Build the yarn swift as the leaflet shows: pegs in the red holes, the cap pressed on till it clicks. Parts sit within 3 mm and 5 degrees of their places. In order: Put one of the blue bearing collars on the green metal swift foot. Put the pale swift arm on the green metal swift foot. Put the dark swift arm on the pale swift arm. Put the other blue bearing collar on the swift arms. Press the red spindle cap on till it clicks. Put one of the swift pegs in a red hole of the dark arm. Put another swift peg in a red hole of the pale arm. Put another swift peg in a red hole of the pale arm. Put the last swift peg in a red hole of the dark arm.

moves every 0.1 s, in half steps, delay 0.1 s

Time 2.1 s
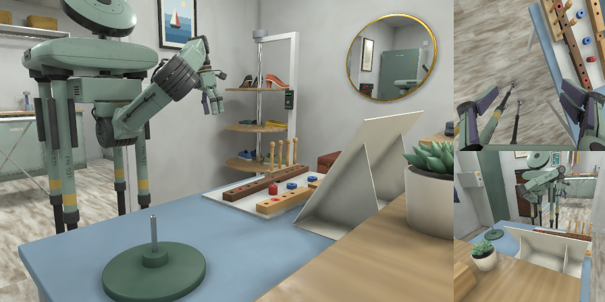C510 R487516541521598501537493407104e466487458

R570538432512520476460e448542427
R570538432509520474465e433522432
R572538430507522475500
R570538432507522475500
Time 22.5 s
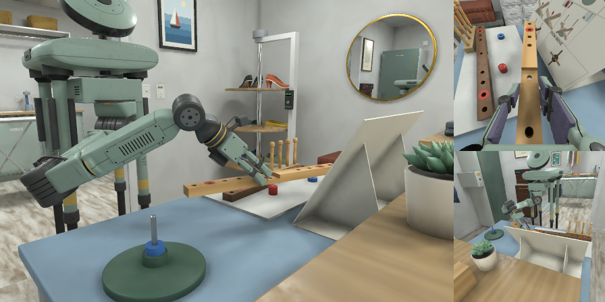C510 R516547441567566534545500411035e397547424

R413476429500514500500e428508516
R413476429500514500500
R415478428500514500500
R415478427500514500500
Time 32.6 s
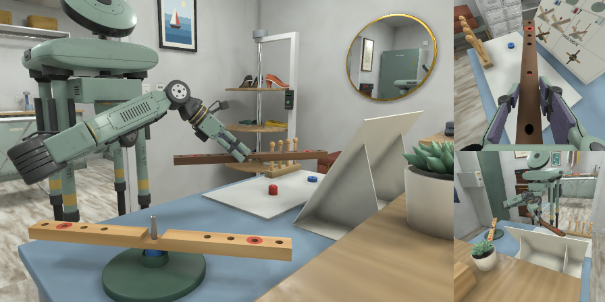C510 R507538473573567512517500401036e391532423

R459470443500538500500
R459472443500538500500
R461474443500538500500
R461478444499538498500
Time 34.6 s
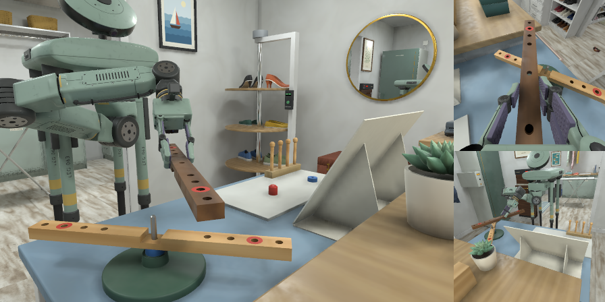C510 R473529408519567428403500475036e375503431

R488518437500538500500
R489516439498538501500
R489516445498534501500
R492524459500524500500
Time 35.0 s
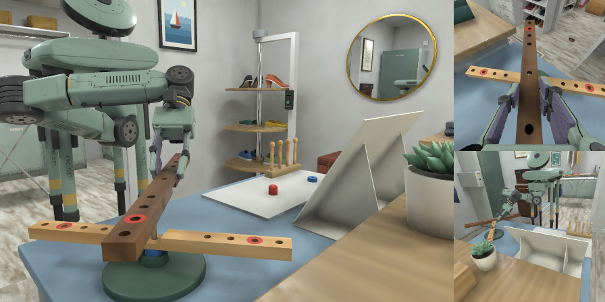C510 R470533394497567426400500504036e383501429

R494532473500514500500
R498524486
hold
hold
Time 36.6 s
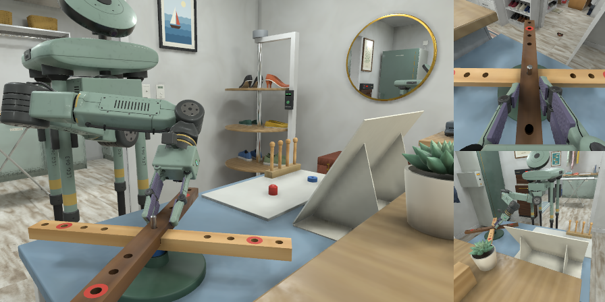C510 R469553387487566426401499517036e387505426

hold
hold
hold
R500498500500500500516
hold
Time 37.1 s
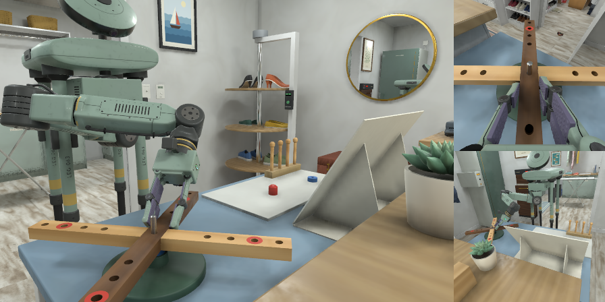C510 R469555387487567426401500517036e387505426

hold
hold
hold
hold
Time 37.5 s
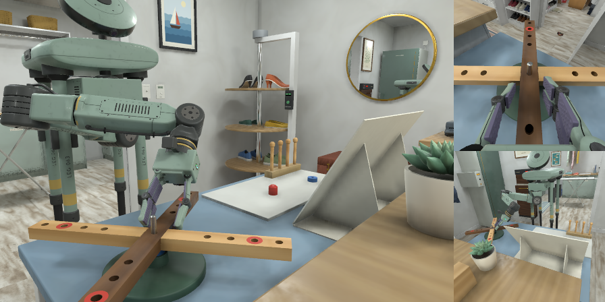C510 R469555387487567426401500517052e387505426

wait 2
R503476518
R510454537500498500504
R529448558500488500500
R548460574500476500500
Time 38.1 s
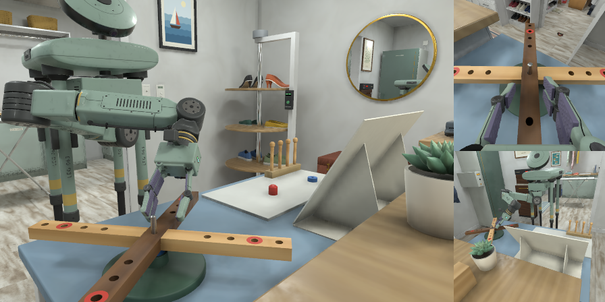C510 R470550391488566426401500516053e388503427

R560472581500468500500
R568478585502464499500
R570482584502462499500
R570484584502462499500
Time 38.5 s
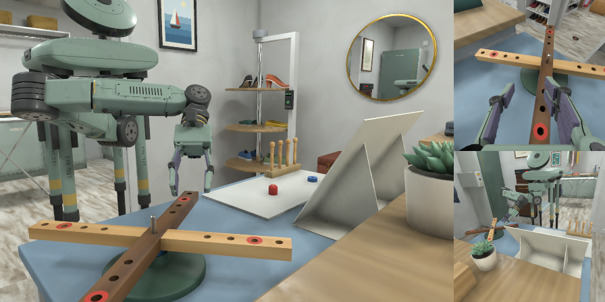C510 R482543408504567426400500494056e393499427

R570486584501462502500
R571488588501460502500
R570492584502462499500
R570496586502462499500
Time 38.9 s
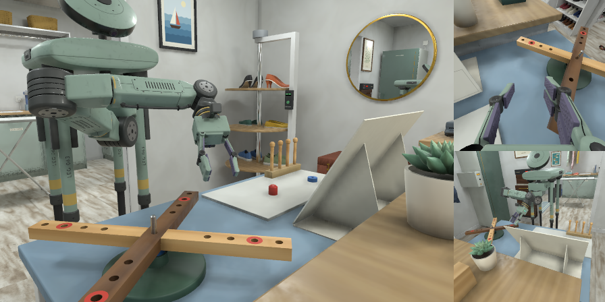C510 R497540426524567430406499467056e402497427

R568498585502462499500
R570500586502462499500
R570504586502462499500
R570508586502462499500
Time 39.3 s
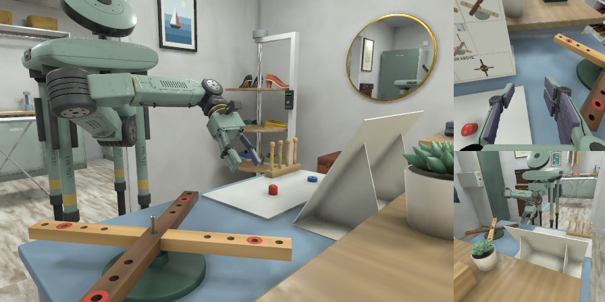C510 R513539445543568440419500442056e414497427

R568508587500462500500
R569510589500460500500
R569512589502460499500
R571514588502462499500
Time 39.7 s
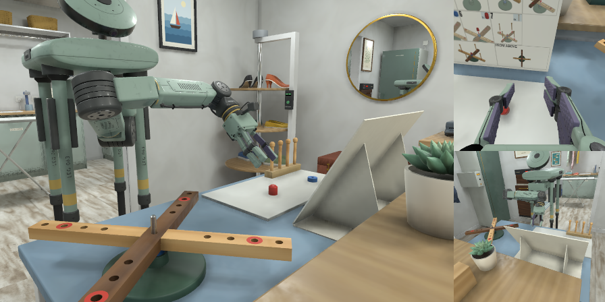C510 R528541463557568454438499421056e427499429

R568514587502462499500
R568514585502462499500
R568516585500462500500
R566518585500462500500
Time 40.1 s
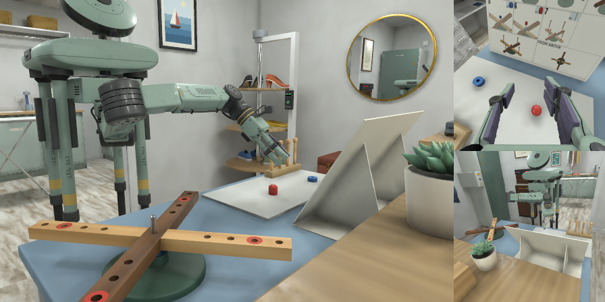C510 R543544482567569473463500407056e441503432

R566518585502462499500
R567518583502462499500
R567520581500464500500
R563526574500466500500
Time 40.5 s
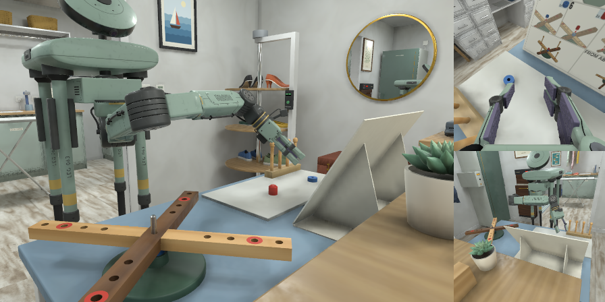C510 R558548501572569493490500401056e453508438

R547532549502478499500e535522521
R531536522502490499500
R514524504
hold
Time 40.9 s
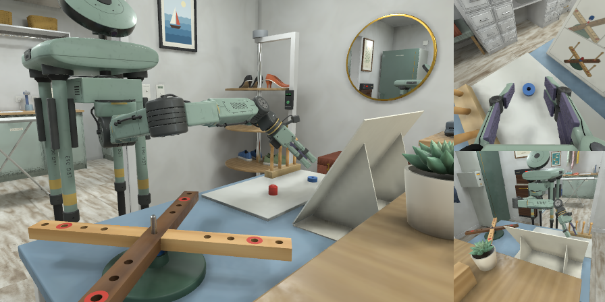C510 R568554512572570505507500400056e462512443

R499500498
hold
R502504499
R512526499
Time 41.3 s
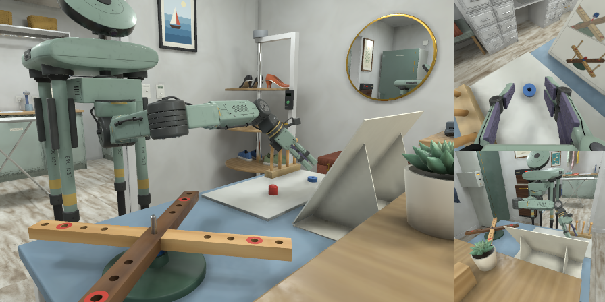C510 R569555512572569505507500400056e463513443

R523550500500500500489
R525554501
R520542503
R509522502
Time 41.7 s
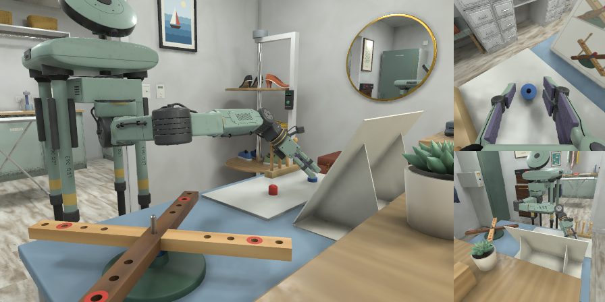C510 R573563512572570505507500400048e465518444

hold
R500500500
R500500500500500500460
R500500500500500500460
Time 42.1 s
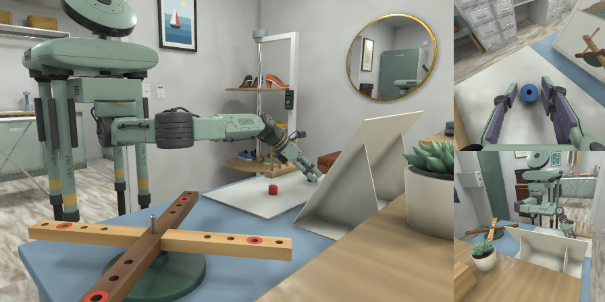C510 R574566512572569505507500400045e466520445

R500500500500500500460
R500500500500500500462
hold
hold
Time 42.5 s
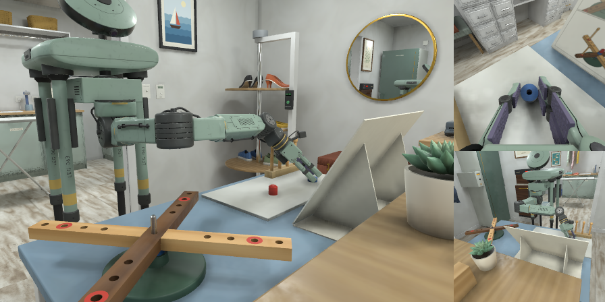C510 R574566512572569505507500400033e466520445

hold
hold
R494472493
R487448483500504500500
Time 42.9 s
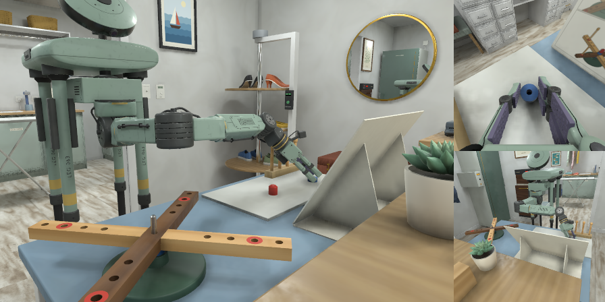C510 R574566512572569505507500400033e466520445

R465448456500512500500
R444466428500518500500
R434476413500522500500e428476452
R434480413501522502500e428474458
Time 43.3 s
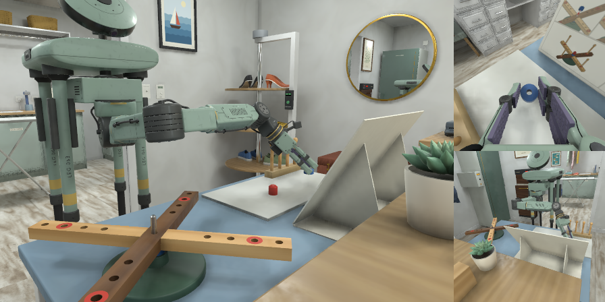C510 R566557503572569499499500400033e458515439

R434480413501522502500
R433480411501524502500
R431480411500524500500
R432482413498524501500
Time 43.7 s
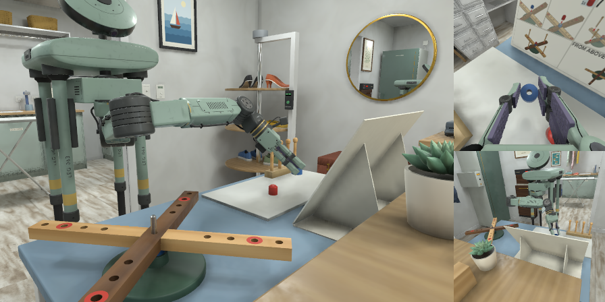C510 R552552485571569488483501401033e442511431

R431482411498524501500
R431482411501524502500
R431482411501524502500e412486483
R431482411500524500500e412484490
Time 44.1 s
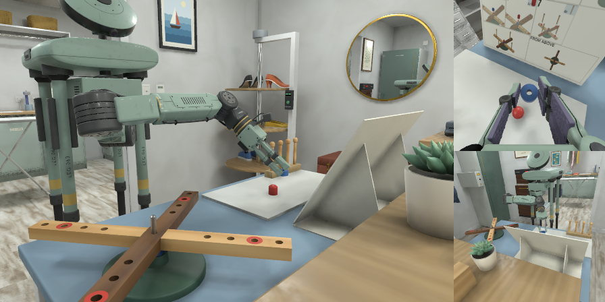C510 R537548467568569476466500406033e424509425

R429484412498522501500
R430484414499522502500
R431484411501524502500
R432486413500524500500
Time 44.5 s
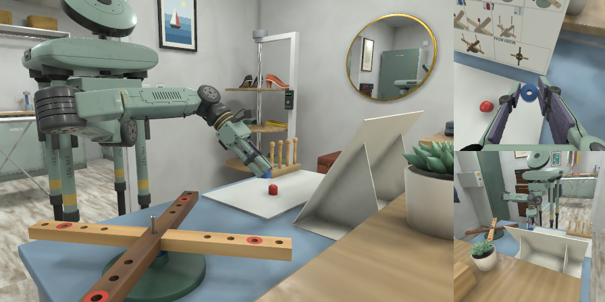C510 R521544448563569465451500413033e405506424

R432486413500524500500
R431486411500524500500
R434486413500522500500
R432486413500522500500
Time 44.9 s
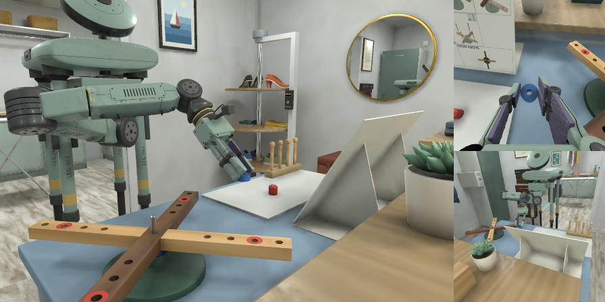C510 R506541429556569455437501422033e387507426

R429486410499524502500
R431488411499524502500
R434490413500524500500
R431490410500524500500e450500521
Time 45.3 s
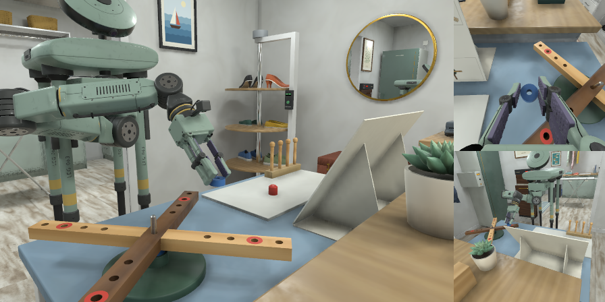C510 R491538411547570446425500434033e374508429

R432490413500524500500e456494521
R434490413498524501500
R437492416498522501500
R440494419500520500500
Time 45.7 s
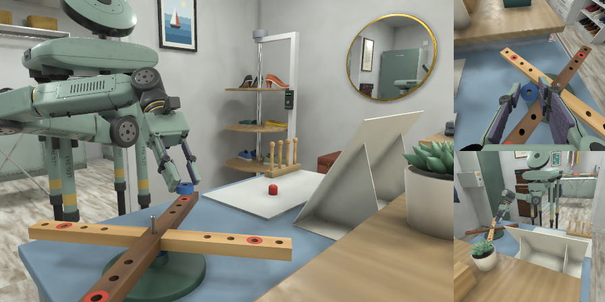C510 R476536392537569439414500448033e364508434

R456508440500516500500
R477522463
R493520483498504501500
hold
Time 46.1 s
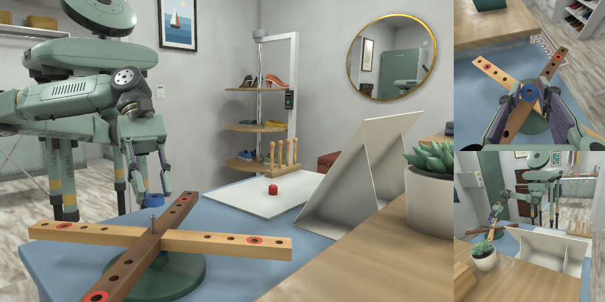C510 R467538379530570435409500458033e361510435

hold
hold
R500510500
R500520500
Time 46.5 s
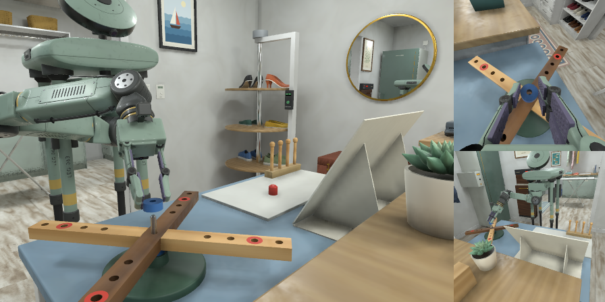C510 R467539378530569434409500459033e361511435

R500522500
R500522500
R500526500
R500532500
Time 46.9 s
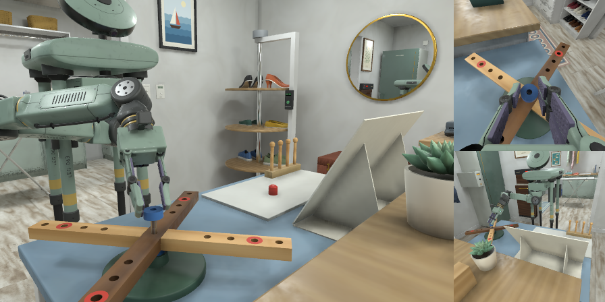C510 R467543378530569434409500459033e360513435

R500530500
R500524500
R500514500
hold
